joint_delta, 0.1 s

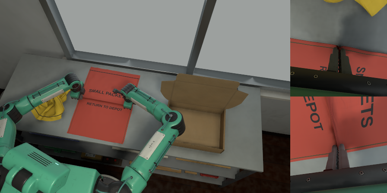R joints 85 29 -111 82 89 -65 -33, 642 -157 14, 0 1 -100, 100 -5 0, 2. L joints 60 29 -71 80 64 -88 135, 652 172 14, 0 -1 -100, 100 -3 0, 3. Torso joints 711. Base. Camera 5 -367 1457, 45 8 -89, 17 -98 0

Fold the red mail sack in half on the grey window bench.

R496499499494501501496498 L497499498494498502498502 B500500500
